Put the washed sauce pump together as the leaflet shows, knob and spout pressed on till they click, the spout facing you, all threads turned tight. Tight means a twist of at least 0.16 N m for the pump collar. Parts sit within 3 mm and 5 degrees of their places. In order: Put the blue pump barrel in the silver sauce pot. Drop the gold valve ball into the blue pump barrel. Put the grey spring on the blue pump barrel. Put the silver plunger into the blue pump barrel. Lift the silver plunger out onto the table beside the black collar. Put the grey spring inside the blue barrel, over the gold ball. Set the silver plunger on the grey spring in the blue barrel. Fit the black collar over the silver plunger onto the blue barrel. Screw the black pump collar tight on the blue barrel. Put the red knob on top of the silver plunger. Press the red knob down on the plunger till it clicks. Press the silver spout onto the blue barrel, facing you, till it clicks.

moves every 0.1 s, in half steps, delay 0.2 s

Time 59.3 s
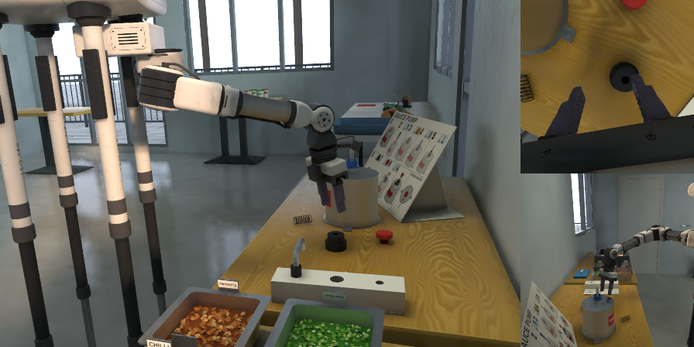C514 R541590522519598508541500409058e447510494

R508454565512524470478
R512452565510522469500
R514452564508522469500
R516452564506522469500
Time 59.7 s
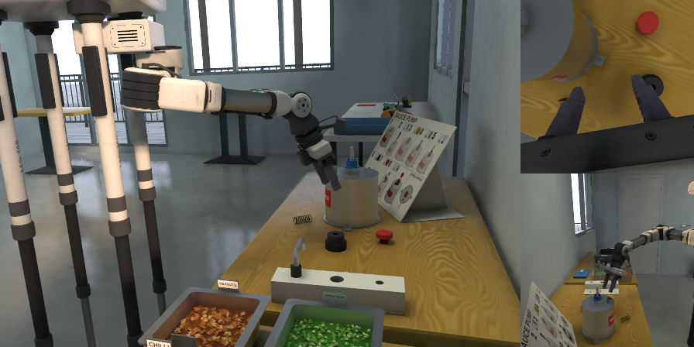C514 R543579535541590511525500403058e438510492

R518454563506524469500
R522456563504524468500
R524456564502524468500
R529456563502524468500
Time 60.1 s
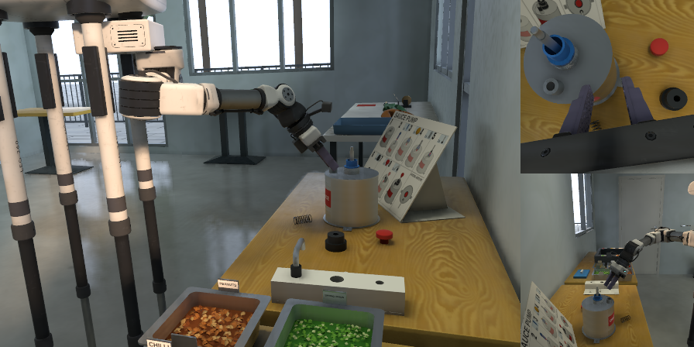C514 R546569547562579506509500400036e436514492

R530460557500522467500
R527470548499518471500
R521480537500514480500e552532516
R512490521500510490500
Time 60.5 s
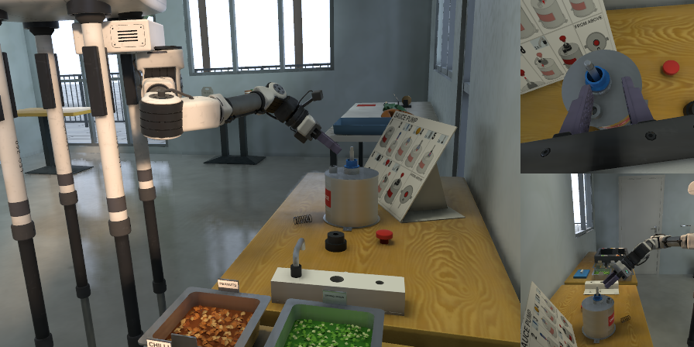C514 R552561560578563495494500400036e446525494

R505496507499504496500
hold
hold
hold
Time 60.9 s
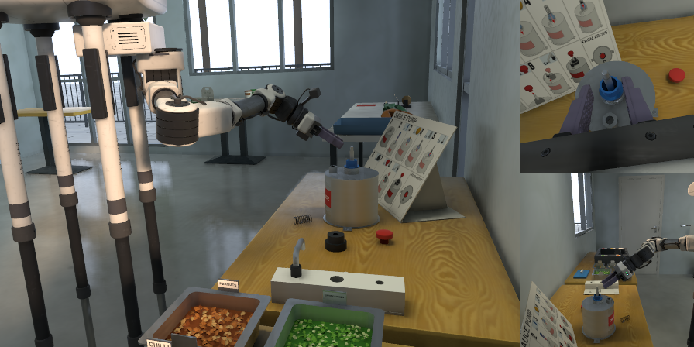C514 R554559563581557490488500401036e453529496

hold
R515514499
R529528499
R539536499
R539534499
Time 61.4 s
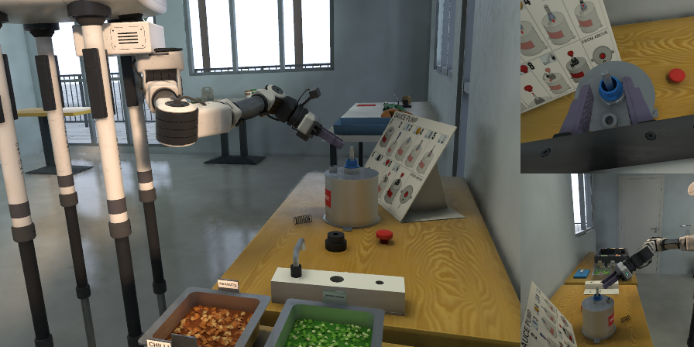C514 R555560563581557490488500401036e453530497

R533526496
R527520497500500500464
R517512497
hold
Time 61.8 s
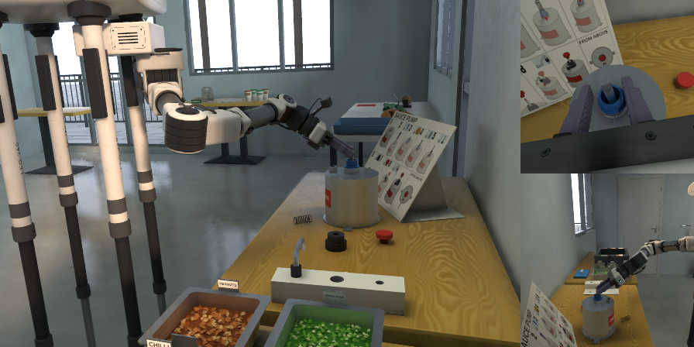C514 R563566563581557490488500401036e458534499

hold
R500500500
hold
hold
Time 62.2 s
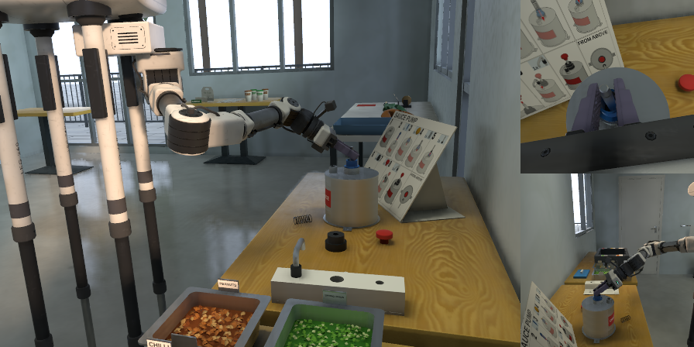C514 R565568563581557490488500401012e459535499

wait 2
R500486500e503484496
R500472500
R500462500
R500466498
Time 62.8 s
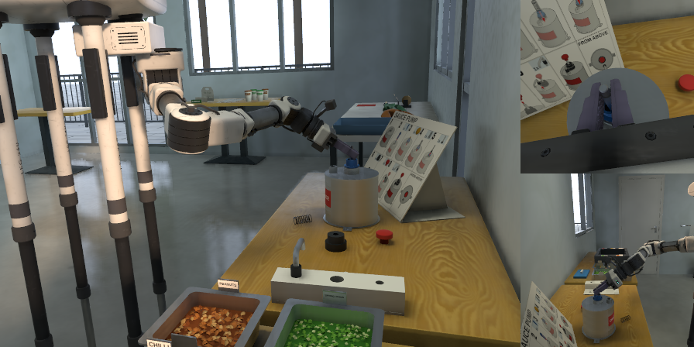C514 R565567562581557490488500401010e459534499

R501472496
R500480492
R498484487
R498484487
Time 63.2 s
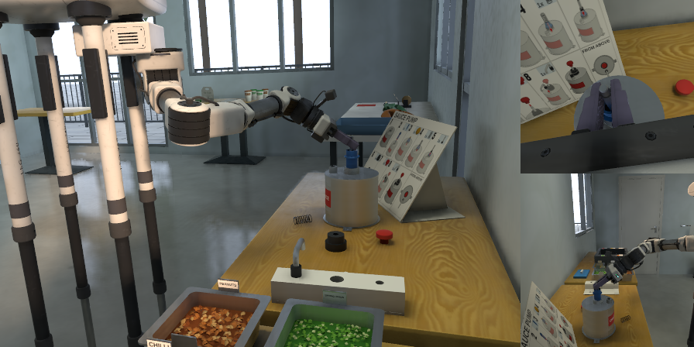C514 R565560562581558491488501401010e459530498

R500482490
R500480490
R500478492
R500478492
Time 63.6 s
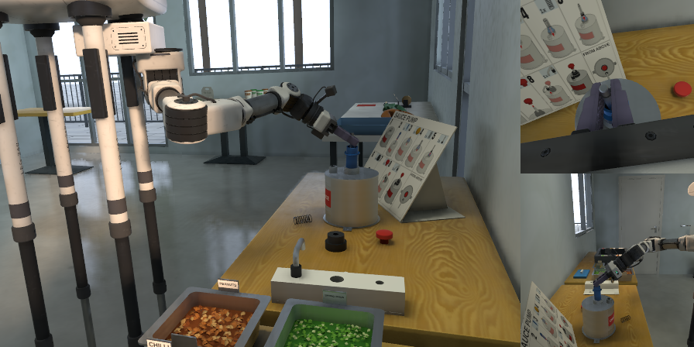C514 R565558561581558492489501401010e458528498

hold
hold
hold
R498496487502502498500e489496496
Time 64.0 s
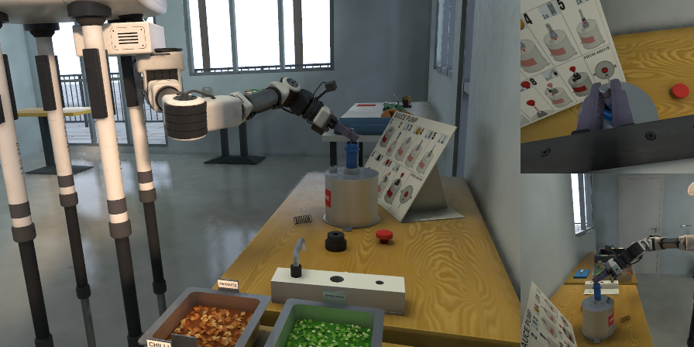C514 R565555561581558492489501401010e458527497

R499496482507502497500
R498494477509502498500
R498492477507502497500
R500488480
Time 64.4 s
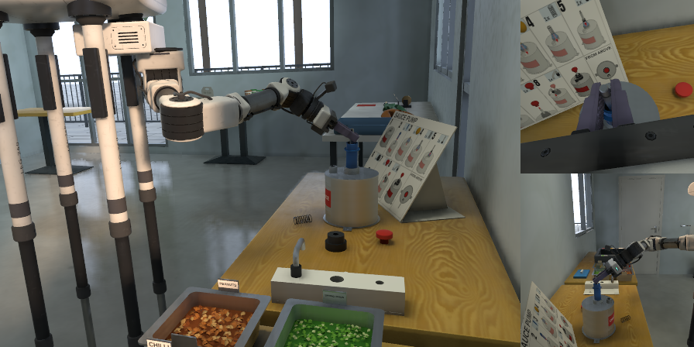C514 R564555560582557495489507401010e456527497

R499482482496502499500
R499476482
R499476482
R499482482
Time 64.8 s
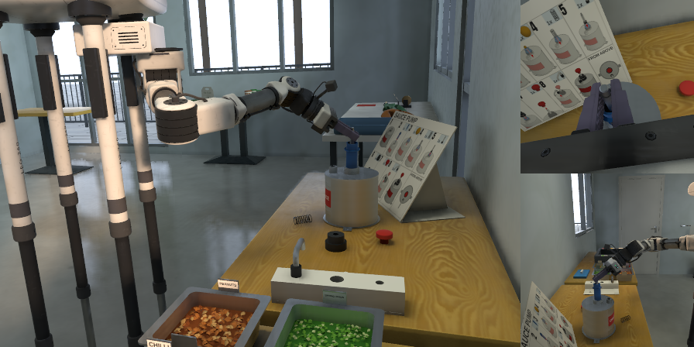C514 R564553559582558498490511401011e453528496

hold
R499492484
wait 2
R499486482
R499480482
R499476482
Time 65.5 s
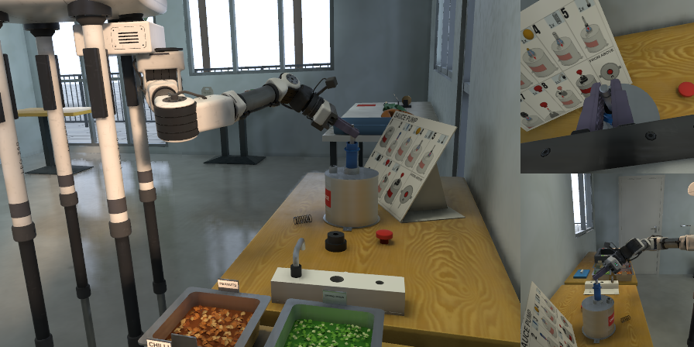C514 R564552559582558498490512401011e453527496

R499478484492504498500
R501486496488504498500
R502494509484504499500
R503502517482502501500e535476507
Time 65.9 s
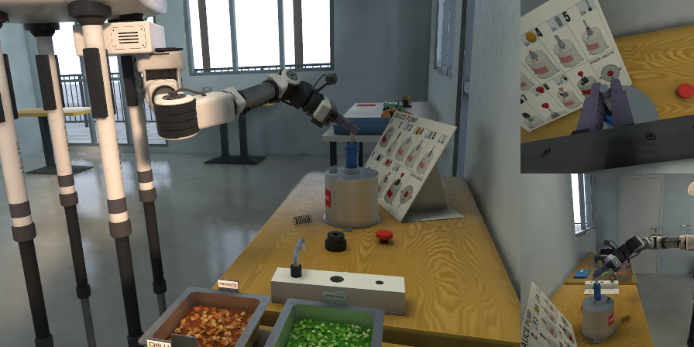C514 R564549559582558498490511401011e453525496

R502512521485500501500
R501528516492500500500
R500538508
R500540502
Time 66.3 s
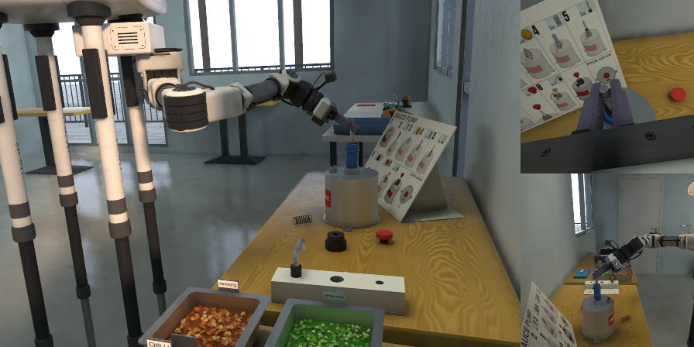C514 R565549561581557491488501401010e459522497

R500534500
R499520494504500501500
R499506485508500500500
R498498479511500498500
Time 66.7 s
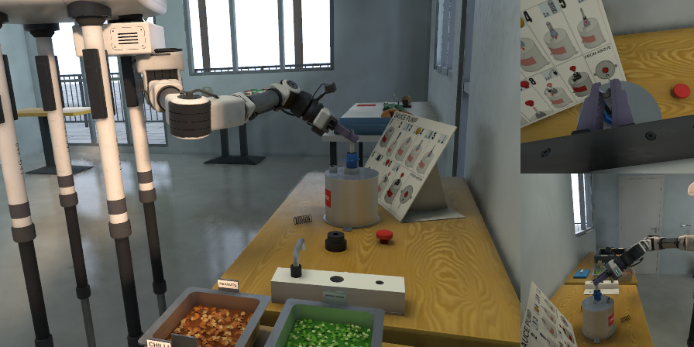C514 R565557562581557490488500401010e460527498

R498496477509500498500
R498494479506500499500e475494491
R498490479502502500500
R498484481
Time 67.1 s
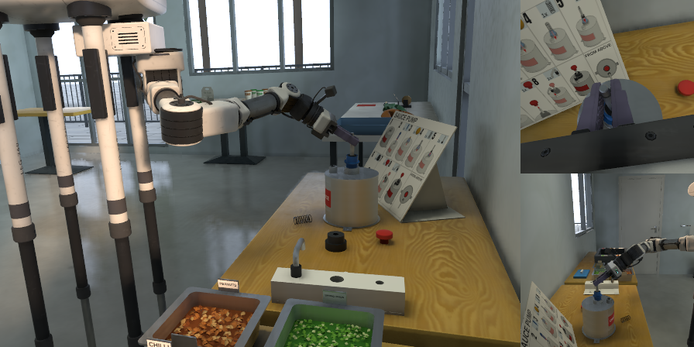C514 R565558560582557495489508401010e455530497

R499478482
R499476482
R499476484
R499474484
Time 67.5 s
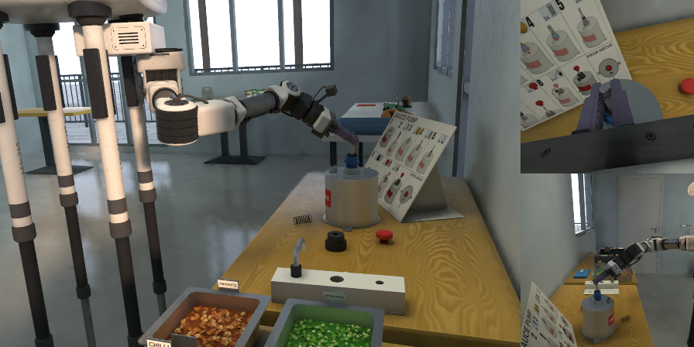C514 R564556560582558498489512401011e453528496

R499474485
R498476498
R500478502
R500486502
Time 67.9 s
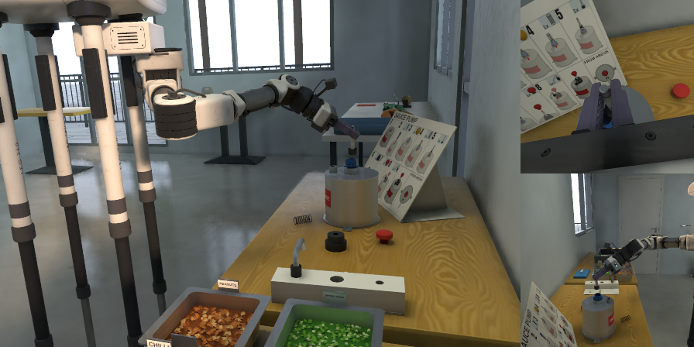C514 R564552557582557495488509401010e453525496

hold
hold
R501506476498502500500
R498516449494504501500e469500492
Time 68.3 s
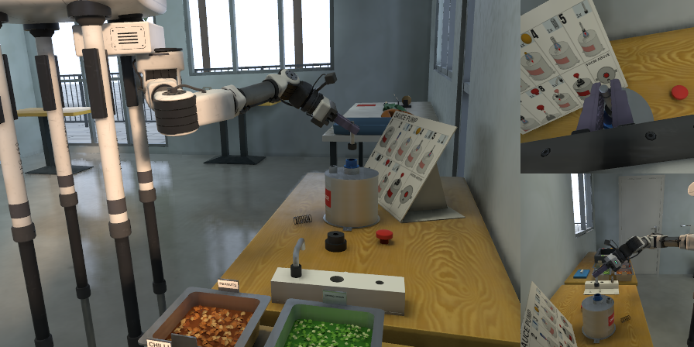C514 R564549557582557495488509401010e454523496

R495532420494506501500e453504491
R496546407494508501500e443512489
R495556399496510501500e442524493
R493558399496510501500e444524495
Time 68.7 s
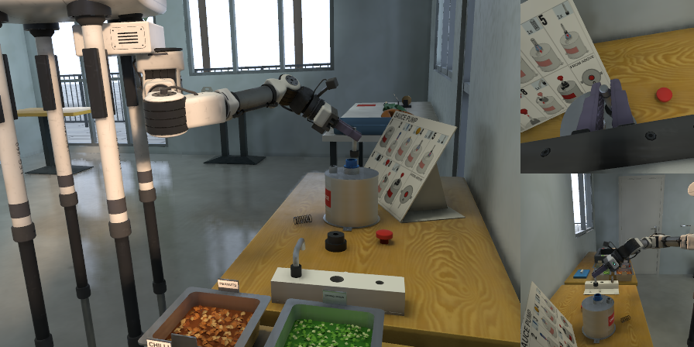C514 R564553546581557491485505401010e448524494

R493562399496510501500e449526498
R493562399496510501500e455522499
R492564403496510501500e463526503
R492566403496510501500e465526503
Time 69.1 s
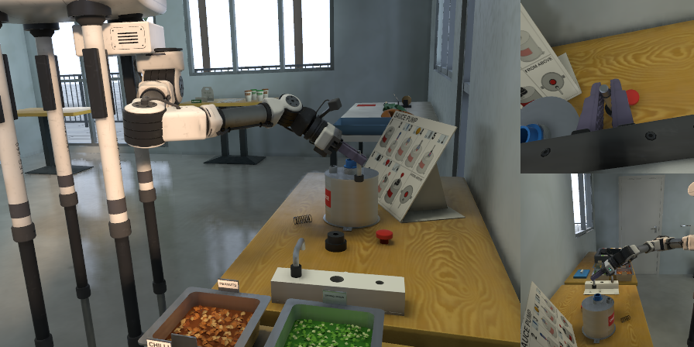C514 R562566526580558483478502402010e437529493

R494568405498510500500e471526504
R493572409500510500500
R494576417500510500500
R494576427500510500500
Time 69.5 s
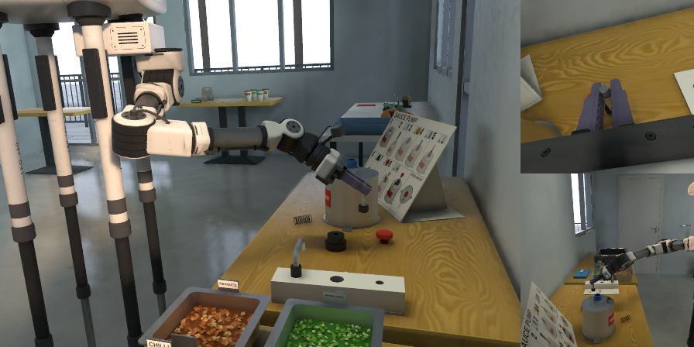C514 R561579506579557477472500404010e429534494

R494572446500508500500e496536511
R497562465500506500500e502530511
R499548484e502528511
R499534494500502500500
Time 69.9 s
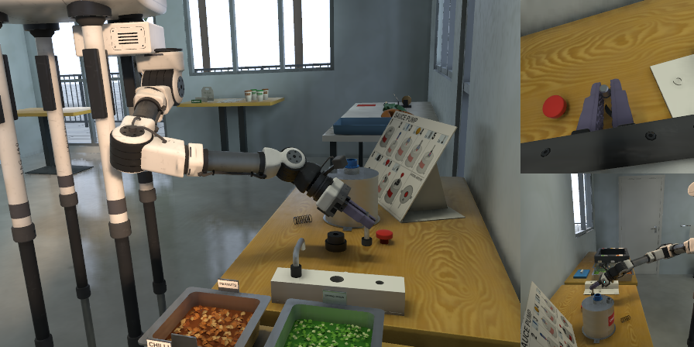C514 R559594493577558472466500406010e427542496

R498524500
R500520500500500500518
R500514500
hold
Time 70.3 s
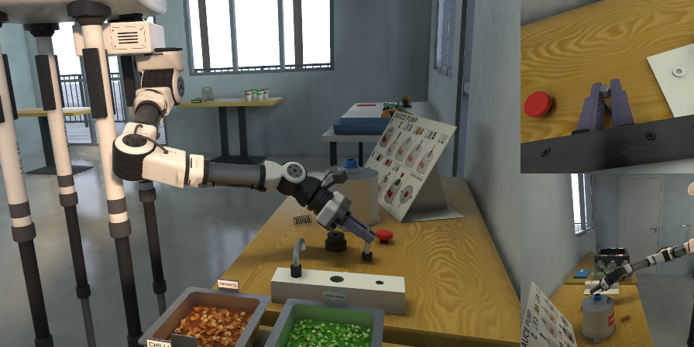C514 R559601491577558471465500406010e427547498

hold
hold
hold
hold
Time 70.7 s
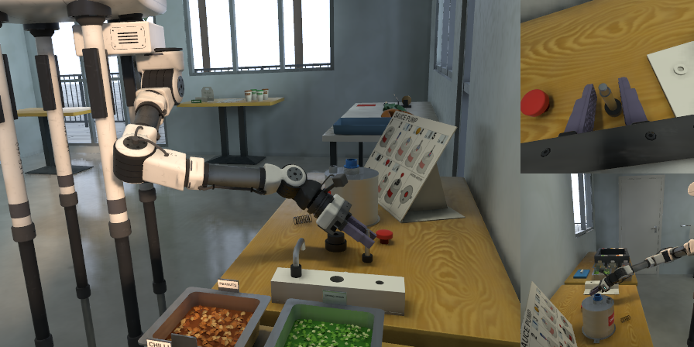C514 R559603491577558472465500406028e427548499

hold
R489480504
R478460508500500502500
R474448509502500509500
R478452510507500516500e505420474
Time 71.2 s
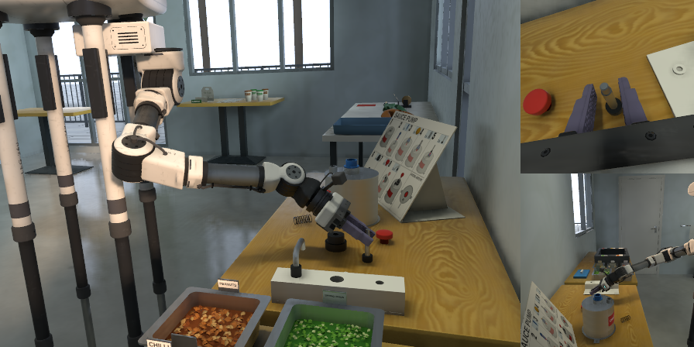C514 R558600492576558472465500406028e426548498

R486458508509498526500
R491466506512496535500
R495468505513496537500
R495466507513496537500
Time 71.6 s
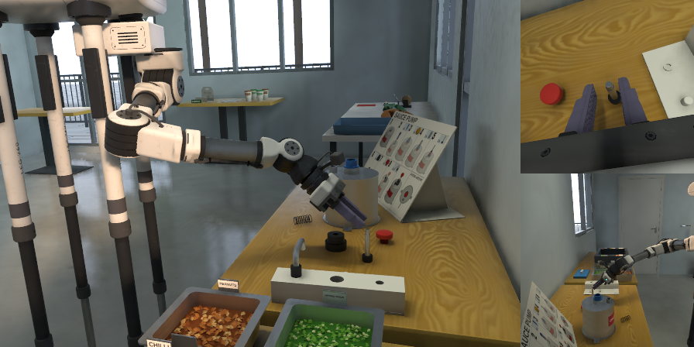C514 R554591494568569475466500406028e426533494

R492464511513492539500
R492462511513490539500
R491460513511488537500
R491460517509488536500
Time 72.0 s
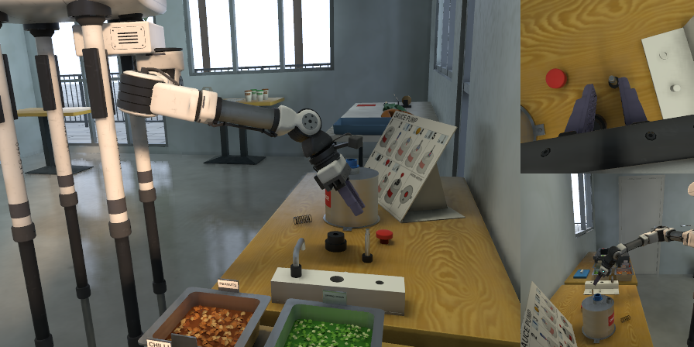C514 R552584495548586484470500405028e436512492

R488460520509484536500
R489458524507482536500
R489460526506478534500
R488464532504476531500
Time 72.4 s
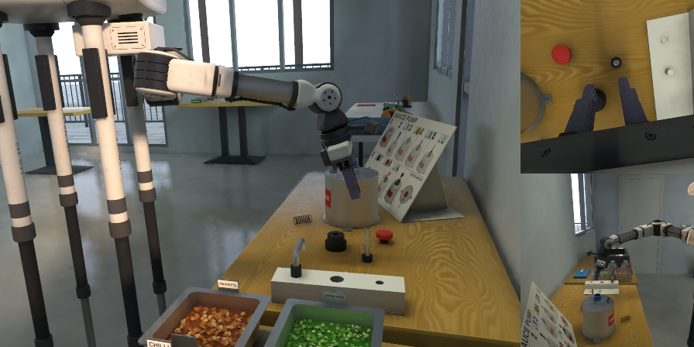C514 R550576498526596494480500402028e446502494

R483468535502474531500
R482474539501472529500
R482482541499470526500
R479490543499468524500
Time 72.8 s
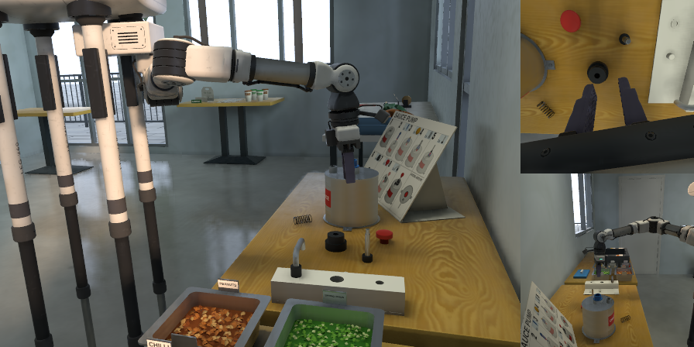C514 R548568505505600500497500400028e455497497

R478498541497466524500
R478504539496466520500
R480508539495464517500
R479512535495464515500
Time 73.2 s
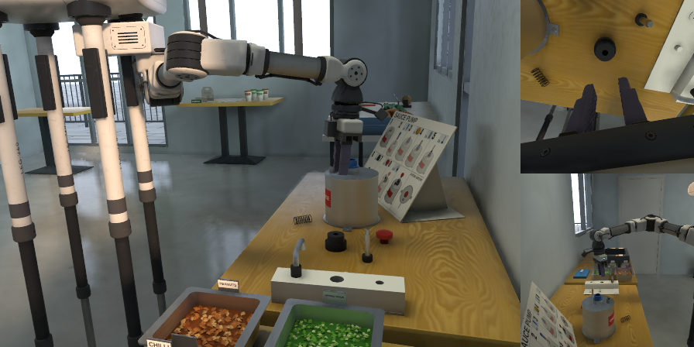C514 R544567513488599498520500402028e462494500

R479514533493462515500
R482516531493462513518
R482514529494462511500
R483516527494462509500
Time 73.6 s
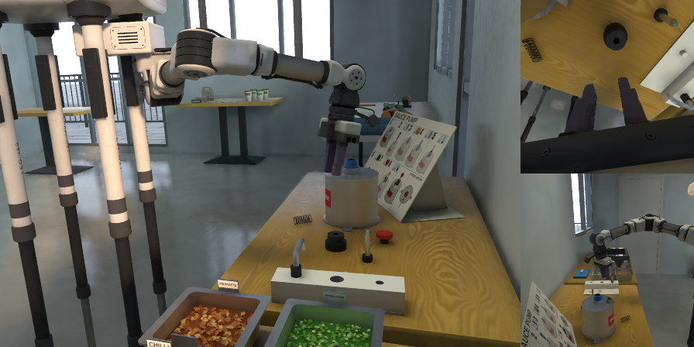C514 R539569520479597489545500411028e466493502

R483518523495462507500
R483518523495462507500
R486516522495460505500
R486516522495460505500
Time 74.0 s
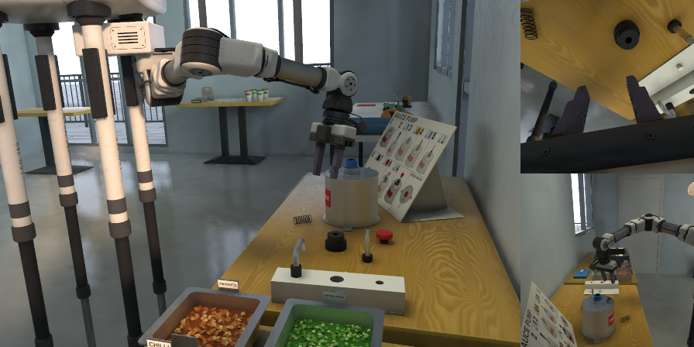C514 R536572526477595479567500426046e469492504

R486518520495460503500
R486518520495462503500
R486518518495460503500
R486518518495460503500
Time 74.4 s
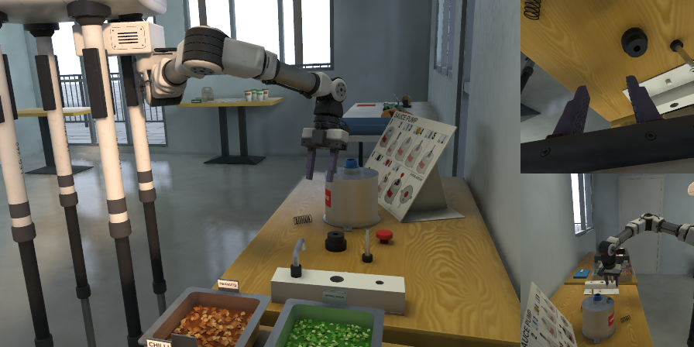C514 R533576530482594470585500448046e470492505

R488518518496460501500
R488516518496460501500
R488516518496460499500
R489516516498462500500
